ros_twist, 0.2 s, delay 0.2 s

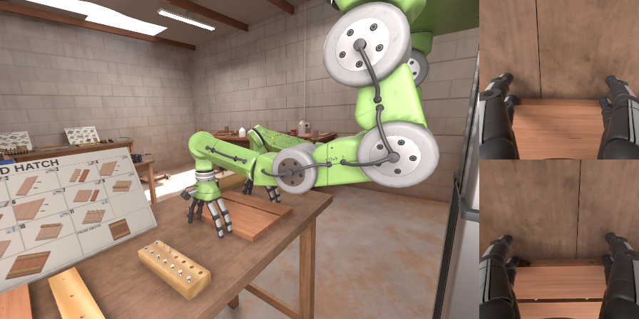R 501 -59 15, 1 -2 -100, -100 1 -1, 126, tips 18 -74 147, 18 74 147, -18 75 146, -18 -73 147. L 502 223 17, 0 2 -100, 100 1 0, 126, tips 18 74 146, 18 -74 147, -18 -75 147, -18 73 147. Base. Camera -12 627 364, 65 -73 -21, -75 -66 -6

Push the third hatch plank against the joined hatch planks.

right_twist: {linear: {x: 0.005, y: 0.002, z: -0.002}, angular: {x: 0.00, y: -0.01, z: 0.18}}
right_gripper: {position: 0.126}
right_thumb: {thumb_x: 0.000, thumb_y: 0.000, thumb_z: 0.000}
right_index: {index_x: 0.000, index_y: 0.000, index_z: 0.000}
right_middle: {middle_x: 0.000, middle_y: 0.000, middle_z: 0.000}
right_ring: {ring_x: 0.000, ring_y: 0.000, ring_z: 0.000}
left_twist: {linear: {x: 0.004, y: 0.000, z: -0.002}, angular: {x: -0.01, y: -0.01, z: -0.14}}
left_gripper: {position: 0.126}
left_thumb: {thumb_x: 0.000, thumb_y: 0.000, thumb_z: 0.000}
left_index: {index_x: 0.000, index_y: 0.000, index_z: 0.000}
left_middle: {middle_x: 0.000, middle_y: 0.000, middle_z: 0.000}
left_ring: {ring_x: 0.000, ring_y: 0.000, ring_z: 0.000}
cmd_vel: {linear: {x: 0.000, y: 0.000}, angular: {z: 0.00}}
